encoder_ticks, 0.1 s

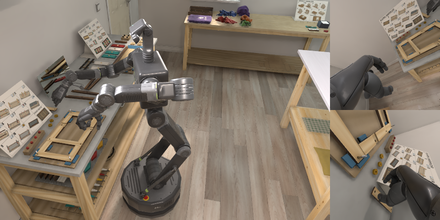R joints 42 37 -35 82 57 -56 -55, 609 -253 73, 48 -22 -85, 42 91 0, 20, tips 15 23 125, 15 71 125, 6 43 74, -10 40 66, -22 39 59. L joints 27 128 -19 118 -49 49 172, 332 395 362, 0 -1 -100, -95 30 0, 46, tips 15 -16 124, 24 -77 125, 6 -77 125, -10 -40 66, -22 -39 60. Torso joints 384. Base. Camera 209 1283 1119, -19 -76 -62, -97 23 1
2528,2466,1651,2982,2697,1415,1418,20,15,23,125,15,71,125,6,43,74,-10,40,66,-22,39,59,2356,3504,1836,3392,1486,2604,4006,46,15,-16,124,24,-77,125,6,-77,125,-10,-40,66,-22,-39,60,384,0,0,2048

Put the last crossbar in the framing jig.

2529,2448,1648,2921,2717,1446,1369,19,15,22,124,15,71,125,6,43,74,-10,40,66,-21,39,59,2356,3504,1836,3392,1486,2604,4006,46,15,-16,124,24,-76,125,6,-77,125,-10,-40,66,-21,-39,59,384,0,0,2048
